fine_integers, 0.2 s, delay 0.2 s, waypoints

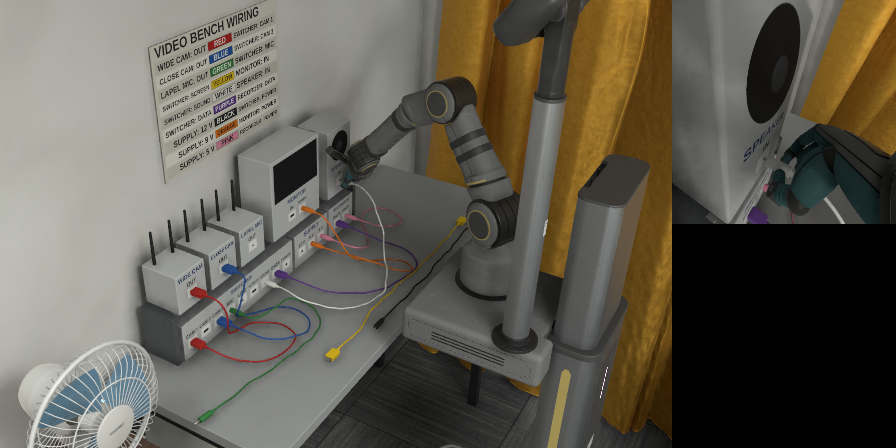R 550 -203 155, 51 2 -86, 3 -100 0, 2, tips 15 28 90, 16 47 91, 6 38 53. Base. Camera -432 1396 1174, 46 -72 -52, -84 -54 0
54959,-20258,15488,-30185,-361,-8284,213,1477,2770,9001,1553,4692,9097,560,3794,5313,0,0,0

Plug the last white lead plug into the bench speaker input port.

55992,-20070,15518,-30205,-345,-8259,0,1761,4185,8295,1860,3343,8250,560,3747,5329,60,103,3
